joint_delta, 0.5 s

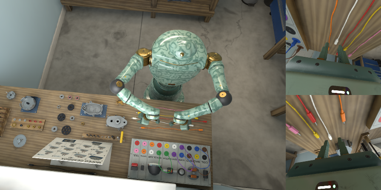R joints 120 32 -120 106 128 -112 22, 483 -242 70, 1 -45 -89, 99 -9 5, 30. L joints 119 9 -119 90 136 -110 20, 505 112 72, 3 44 -90, -100 -1 -4, 30. Torso joints 265. Base. Camera 800 -203 1477, -34 -2 -94, -7 100 1

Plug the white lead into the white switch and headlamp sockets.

R500469460514515467514500 L497469468510518464500500 B500500500
